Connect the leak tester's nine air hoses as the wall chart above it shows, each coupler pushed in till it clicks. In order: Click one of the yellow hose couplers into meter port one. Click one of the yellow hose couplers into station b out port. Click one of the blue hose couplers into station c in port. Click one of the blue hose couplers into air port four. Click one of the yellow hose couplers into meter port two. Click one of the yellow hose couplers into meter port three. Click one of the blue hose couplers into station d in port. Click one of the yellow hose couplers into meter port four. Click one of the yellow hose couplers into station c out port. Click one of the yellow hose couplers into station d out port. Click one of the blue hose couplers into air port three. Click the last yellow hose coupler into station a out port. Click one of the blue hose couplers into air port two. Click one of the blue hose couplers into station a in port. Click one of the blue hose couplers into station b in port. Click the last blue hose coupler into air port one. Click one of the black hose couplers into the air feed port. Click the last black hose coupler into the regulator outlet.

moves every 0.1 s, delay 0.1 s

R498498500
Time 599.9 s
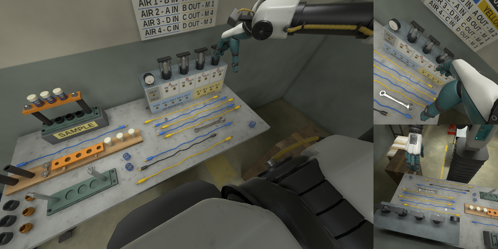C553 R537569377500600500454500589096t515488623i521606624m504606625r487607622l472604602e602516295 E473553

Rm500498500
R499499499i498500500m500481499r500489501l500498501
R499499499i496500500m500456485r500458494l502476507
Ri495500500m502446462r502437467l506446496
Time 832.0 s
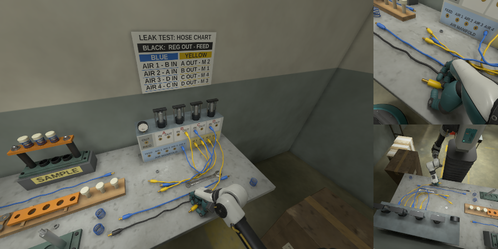C534 R510665324468592478442499582010t517531606i517569608m506543574r490540566l479539560e573633244 E478533

Rt501503498i501493498m500500499r500500499l500500499
Rt502512493i503484493m500500497r500500497l501500497
Rt503522487i505477487
Rt503520488i504479488m500500497r500500497l501501497
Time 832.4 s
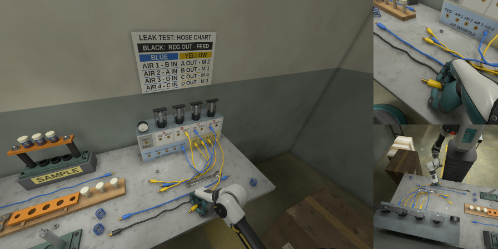C534 R510666324468592478442499582003t518536604i518564606m506543573r490540565l479539558e573633244 E478533

Rt502520489i504480489m500500497r500500497l501500497
Rm500500497l500500498
Rt502521486i504478487m500500497r500500497l500500498
Rm500500497l500500498
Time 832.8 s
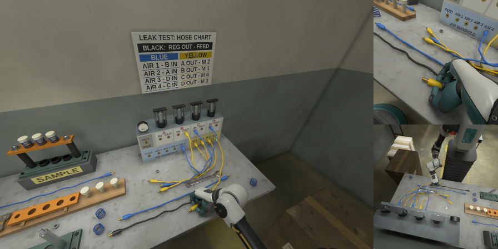C534 R510665324468592478442499582000t519538605i518563606m506543569r490540561l479539555e573633244 E478533

Rt502521484i504477486m500500497r500501497l500501498
hold
Ri504476485m500501497r500501498l500501498
hold
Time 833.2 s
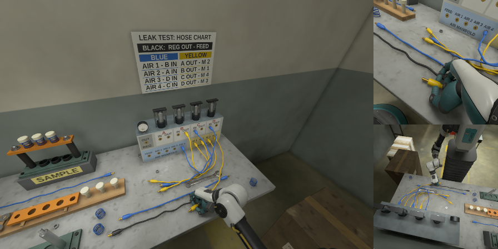C534 R510665324468592478442499582000t518538605i518563607m506543565r490541558l478540553e573633244 E478533

R499499499
R499496499t503522484m500501499r500501499l500501499
R499490500500501499500
R500482503500503500500
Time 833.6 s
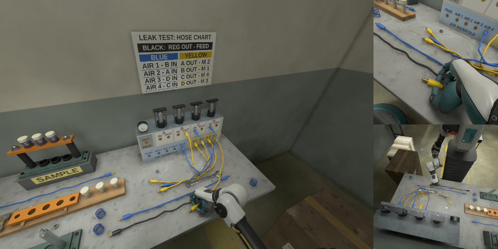C534 R510665324468592478442500582001t518538606i518563607m506545563r490541556l478541551e574632244 E478533

R502474510500509500500t503523483i505475484r499501500
R505468520500516500500
R508465528500522500500
R509464532499526501500
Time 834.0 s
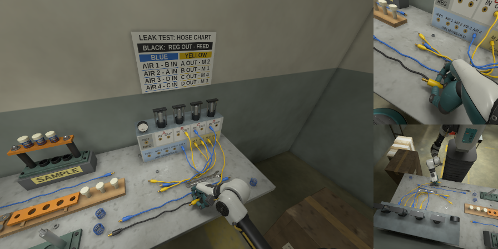C534 R511656328465592482452500588001t518538606i518563608m506545563r490542556l478542551e576632247 E478533

R510463534499529501500
R510463534500529501500
R510462535500530500500
R510462535500530500500
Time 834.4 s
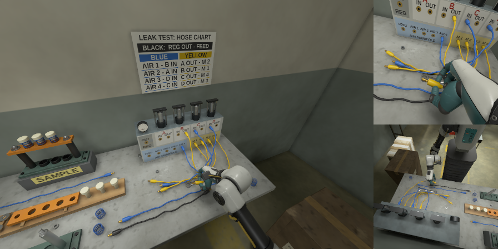C534 R516641342459591495489500599001t518538606i518562608m506545563r490543556l478542551e571633256 E478533

R509463535500530500500
R509466535500529500500
R510470537500529500500
R511475540500529500500
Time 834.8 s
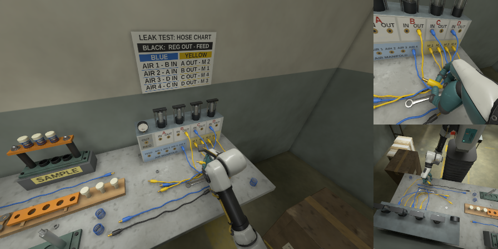C534 R520627357460591512530500595001t518538606i518562608m506545563r490543556l478542551e552636270 E478533

R512480544501530500500
R512484545501529499500
R513486546500529499500
R513486546500529500500
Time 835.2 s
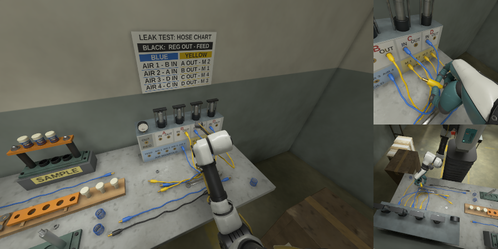C534 R526619375467590528566500575001t518538606i518562608m506545563r490543556l478542551e537631286 E478533

R512488546501528500500
R508493544501525499500
R503504539501519499500
R497516533501511500500
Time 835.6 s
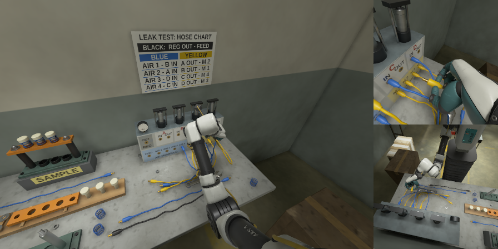C534 R531615394480590538589501546001t518538606i518562608m506545563r490543556l478542551e529620301 E478533

R493526526
R491529522500501500500
R491526518
R492518515
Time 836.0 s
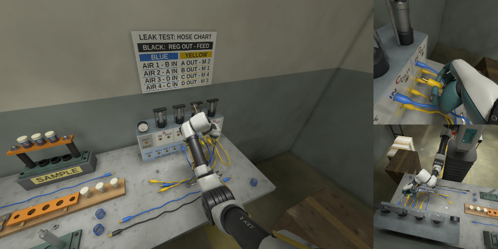C534 R530624406484590540593501536001t518538606i518562608m506545563r490543556l478542551e526615305 E478533

R493512511
R495505508
R497501505
Rt503524481i506475482
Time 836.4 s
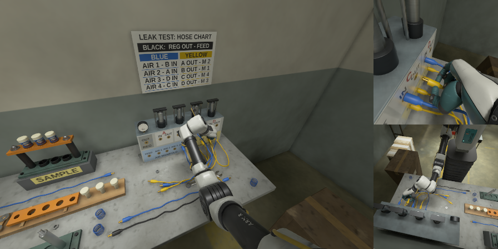C534 R527630411484590540593500536001t518538606i518562608m506545563r490543556l478542551e524613307 E478533

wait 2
R499498498
hold
R500497497
R500497497
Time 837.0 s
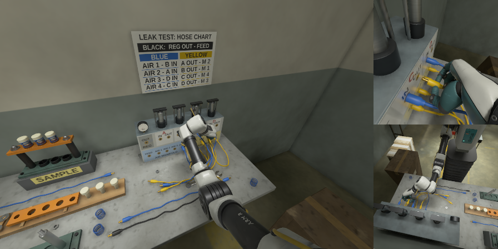C534 R527630412484590540593500536001t518538606i518562608m506545563r490543556l478542551e524612307 E478533

hold
hold
R498498502
R497498506
R496498509
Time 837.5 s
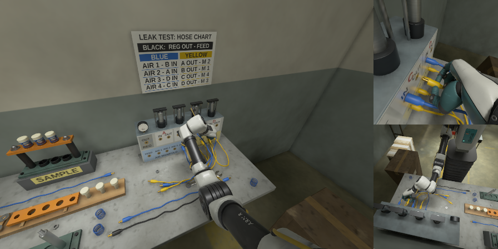C534 R527630412484590540593500536001t518538606i518562608m506545563r490543556l478542551e524612308 E478533

R496497508
R497494506
R497491505501499500500
R497492505
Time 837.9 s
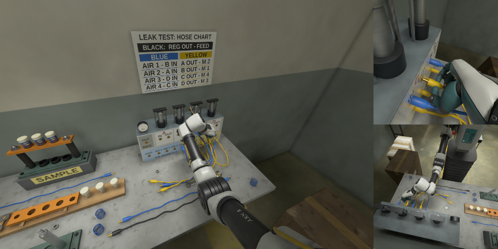C534 R526629415484590540593500536001t517538606i518563608m506545563r490543556l478542551e522609310 E478533

hold
hold
R497496503501499500500
hold
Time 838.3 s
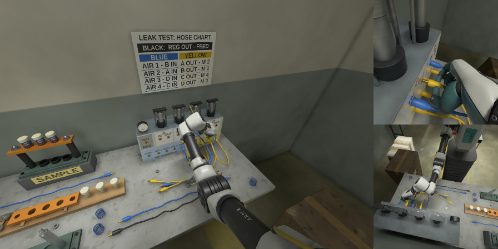C534 R526628416484590540593500537001t516538606i518563608m506545563r490543556l478542551e522608311 E478533

hold
hold
hold
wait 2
R498496501
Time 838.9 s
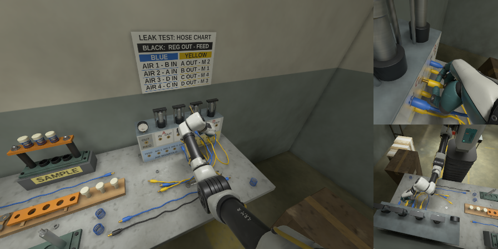C534 R526628416484590540593500537001t516538606i518563608m506545563r490543556l478542551e522609311 E478533

R499496497
R501498494
R502498492
R502497493
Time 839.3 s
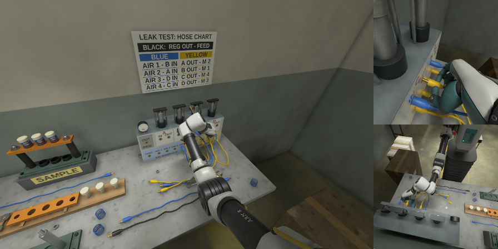C534 R526628414484590540593500537001t518538606i518562608m506545563r490543556l478542551e523610309 E478533

hold
hold
hold
hold
hold
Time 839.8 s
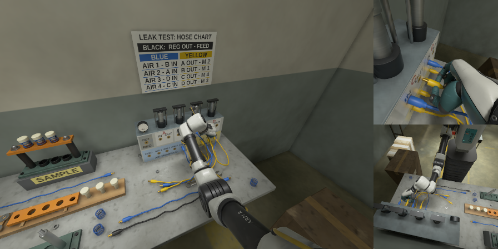C534 R527628413484590540593500537001t518538606i518562608m506545563r490543556l478542551e524611309 E478533

hold
hold
R500501499
R500504501
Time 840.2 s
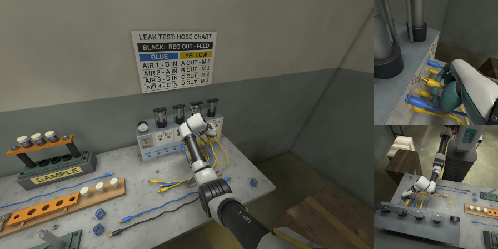C534 R527628413484590540593500537000t518538606i518562608m506545563r490543556l478542551e524611309 E478533

R499504503
R498502504
R498499504
R498498503
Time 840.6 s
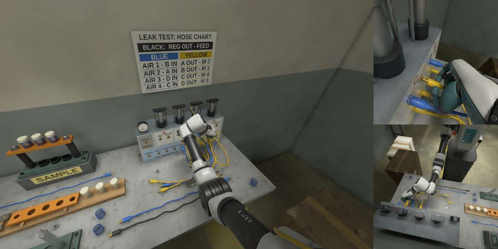C534 R527630415484590540593500537000t518538606i518562608m506545563r490543556l478542551e523610309 E478533

R497495503501501500500
R496494503501502500500
R496493503502503501500
R496492504502503501500
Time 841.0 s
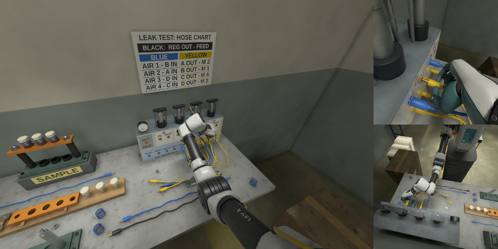C534 R526630416485590541594500535001t517538606i518562608m506545563r490543556l478542551e522609311 E478533

R496492504
hold
R496495503
hold
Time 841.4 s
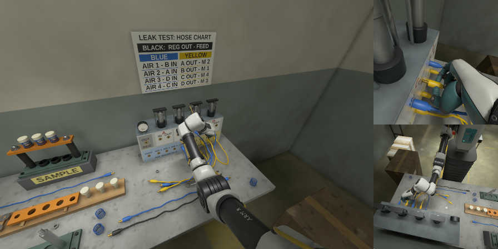C534 R526629416485590542595500533001t516538606i518562608m506545563r490543556l478542551e522608311 E478533

hold
R497495500t507524481i506475483
R499495497
R500497494
R502498493
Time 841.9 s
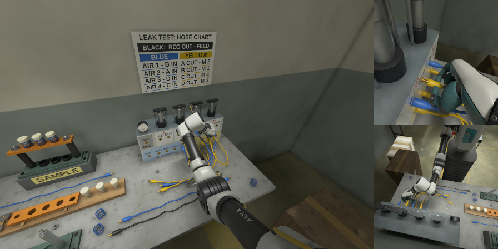C534 R526628415485589543594500533001t518538606i518562608m506545563r490543556l478542551e522609310 E478533

hold
hold
hold
hold
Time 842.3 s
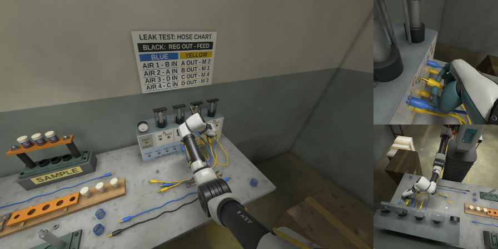C534 R527628413485589543594500533001t519538606i518562608m506545563r490543556l478542551e523611309 E478533

hold
hold
hold
hold
R499502498
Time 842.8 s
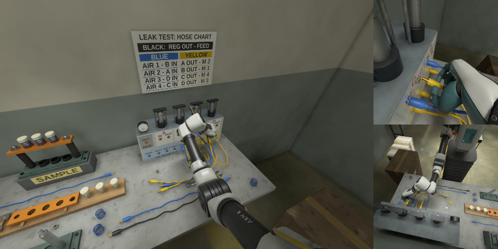C534 R527628413485589543594500533000t519538606i518562608m506545563r490543556l478542551e523611309 E478533

R499505499
R498506501
R497504504
R497501504
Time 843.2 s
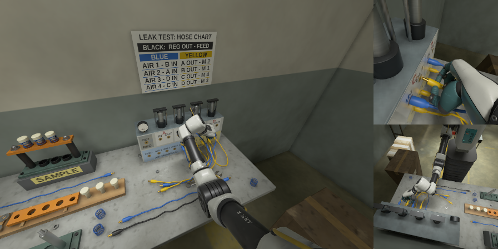C534 R526630414485589543594500533000t519538606i518562608m506545563r490543556l478542551e523611308 E478533

R497499503
R497495503500499500500
R498493504499498499500
R498490505499496499500
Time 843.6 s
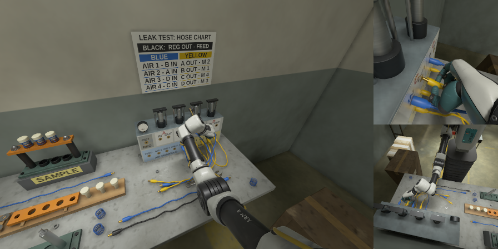C534 R526631415485590542594500534000t519538606i518562608m506545563r490543556l478542551e522610310 E478533

R497489505499496499500t503524482i506475482
R497491504500497500500
hold
R496495503
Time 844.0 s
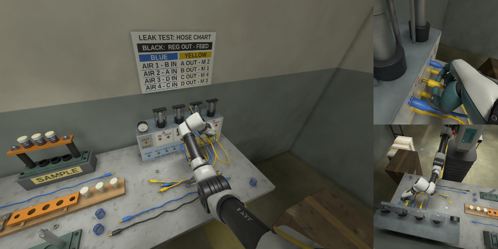C534 R526629416484590540593500537000t517538606i518562608m506545563r490543556l478542551e522609311 E478533

hold
hold
R497495500
R498495497
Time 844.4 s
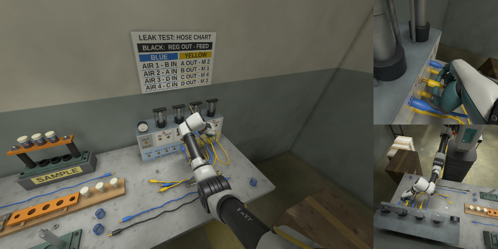C534 R526629416484590540593500537001t517538606i518563608m506545563r490543556l478542551e522609311 E478533

R500497494
R502498492
hold
R501497496
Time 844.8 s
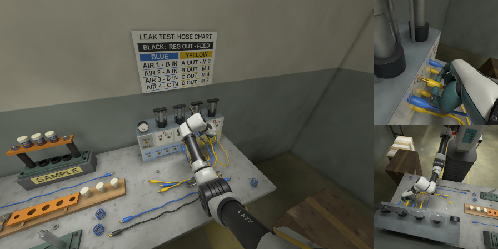C534 R527628413484590540593500538001t518538606i518562608m506545563r490543556l478542551e524611309 E478533

hold
hold
hold
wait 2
R500501500
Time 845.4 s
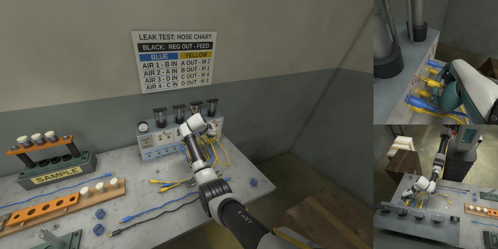C534 R527628413484590540593500538001t518538606i518562608m506545563r490543556l478542551e524611309 E478533

R501505502
R500506504
R499503505
R498500504
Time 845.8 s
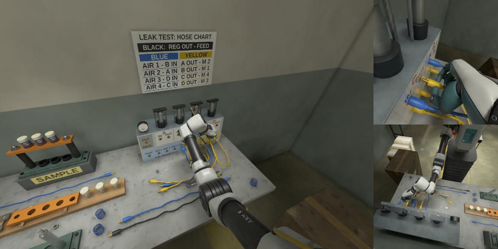C534 R527630414484590540593500538001t518538606i518562608m506545563r490543556l478542551e524611309 E478533

R498498503
R497495503501502500500
R496493503502504501500
R495491504503505501500
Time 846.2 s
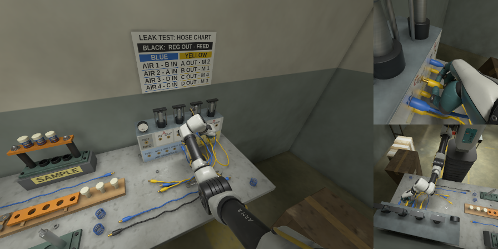C534 R527631416484590540593500537001t517538606i518562608m506545563r490543556l478542551e523609311 E478533

R494490504504505501500
hold
R495493503
hold
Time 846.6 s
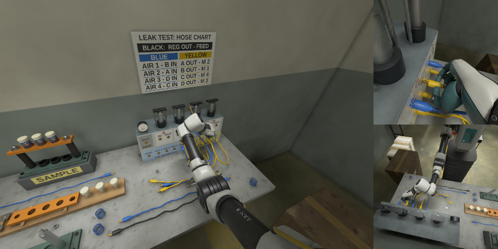C534 R526629416486589544595500530001t515538606i518563608m506545563r490543556l478542551e521608311 E478533

hold
hold
hold
R494492505
R493491506
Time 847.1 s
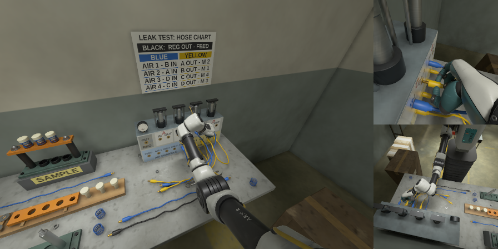C534 R526629416486589544595500530001t515538606i518563608m506545563r490543556l478542551e521608311 E478533

R491491508
R489493511
R488494514
R487497515
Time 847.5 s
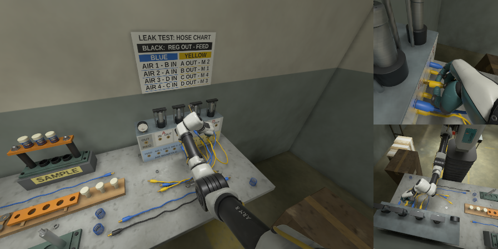C534 R525627418487589544596500529001t514539605i517564609m506545563r489543556l478542550e519606313 E478533

R488500514
R488502513
R489503512
R489503510
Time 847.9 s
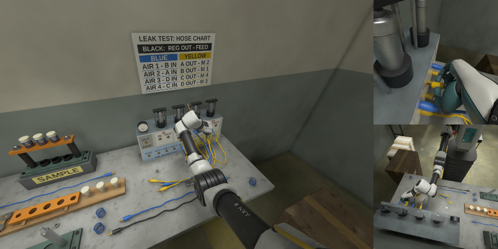C534 R523626420487589544596499529002t513539605i517565609m506546562r489543555l478542550e518603316 E478533

hold
Ri507471480
hold
hold
